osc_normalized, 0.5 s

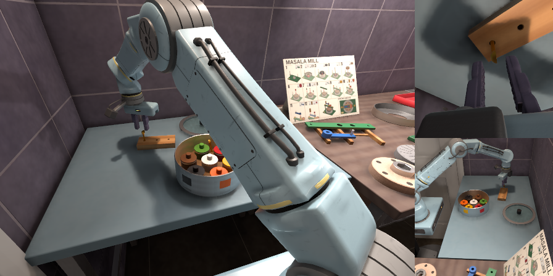R 648 255 81, 0 0 -100, -48 -87 0, 25. Camera 17 188 402, 81 -24 -53, -28 -96 0

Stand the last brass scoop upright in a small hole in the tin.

[-0.024, -0.046, -0.092, 0.000, 0.001, -0.027, 0.31]
